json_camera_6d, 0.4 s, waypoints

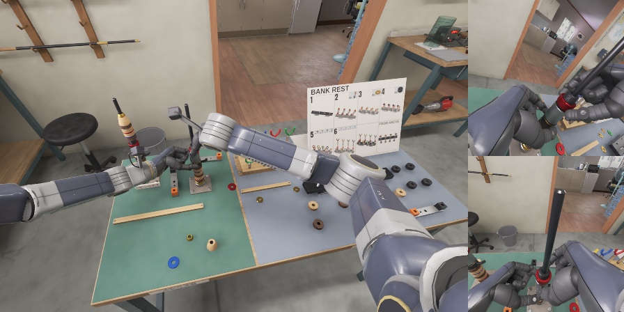R -123 -24 668, -49 54 69, 20 -70 69, 21, tips 14 22 124, 15 72 126, 6 45 63, -10 42 56, -22 42 51. L -131 18 711, 92 20 34, 11 70 -70, 14, tips 16 -26 124, 16 -65 126, 6 -45 63, -10 -43 56, -22 -42 50. Base. Head -12 45. Camera 645, 0 -70 -71
{"right": {"position": [-0.123, -0.024, 0.668], "rotation": [-0.852, -0.470, -0.232, 0.198, -0.699, 0.687], "gripper": 0.021, "thumb": [0.014, 0.022, 0.124], "index": [0.015, 0.072, 0.126], "middle": [0.006, 0.045, 0.063], "ring": [-0.010, 0.042, 0.056], "little": [-0.022, 0.042, 0.051]}, "left": {"position": [-0.131, 0.018, 0.711], "rotation": [0.375, -0.683, -0.627, 0.109, 0.704, -0.702], "gripper": 0.014, "thumb": [0.016, -0.026, 0.124], "index": [0.016, -0.065, 0.126], "middle": [0.006, -0.045, 0.063], "ring": [-0.010, -0.043, 0.056], "little": [-0.022, -0.042, 0.050]}, "base": [0.000, 0.000, 0.000], "head": [-0.208, 0.787]}

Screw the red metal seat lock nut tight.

{"right": {"position": [-0.123, -0.026, 0.669], "rotation": [-0.785, -0.090, -0.613, -0.426, -0.639, 0.640], "gripper": 0.020, "thumb": [0.015, 0.022, 0.124], "index": [0.014, 0.071, 0.126], "middle": [0.006, 0.044, 0.073], "ring": [-0.010, 0.041, 0.064], "little": [-0.022, 0.041, 0.056]}, "left": {"position": [-0.131, 0.018, 0.711], "rotation": [0.374, -0.683, -0.627, 0.108, 0.704, -0.702], "gripper": 0.000, "thumb": [0.017, -0.041, 0.120], "index": [0.018, -0.049, 0.121], "middle": [0.006, -0.045, 0.063], "ring": [-0.010, -0.043, 0.055], "little": [-0.022, -0.042, 0.050]}, "base": [0.000, 0.000, -0.001], "head": [-0.208, 0.787]}
